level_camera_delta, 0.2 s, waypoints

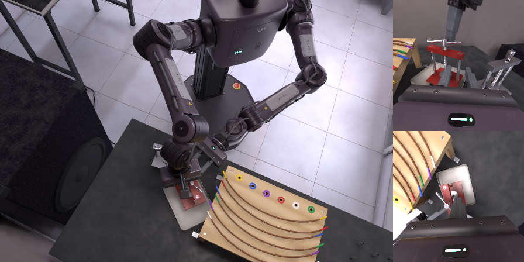R 24 926 244, 12 98 -17, -96 7 -28, 0. L 53 986 314, -69 19 -70, -72 0 70, 33. Camera 1074, 6 90 43, 100 -7 0

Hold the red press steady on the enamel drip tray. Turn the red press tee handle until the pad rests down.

R499500500 L485504485
